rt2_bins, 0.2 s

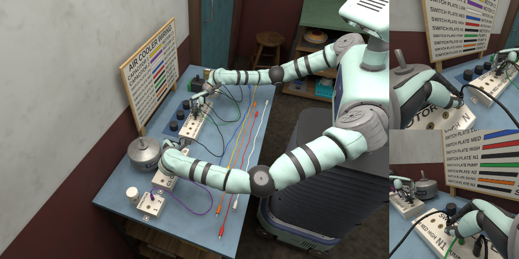R 650 67 828, -19 70 -69, 96 28 1, 1, tips 13 29 105, 13 49 106, 6 37 54. L 653 269 831, -19 -69 -69, -96 27 0, 1, tips 11 -27 106, 14 -44 106, 5 -38 54. Base. Camera 357 804 1581, 26 -63 -74, -93 -36 -2

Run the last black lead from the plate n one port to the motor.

0 128 128 128 128 128 128 255 128 129 128 128 128 128 128 128 128 128 128 128 128 128 128 255 128 127 127 129 130 128 128 128 128 128 128 128
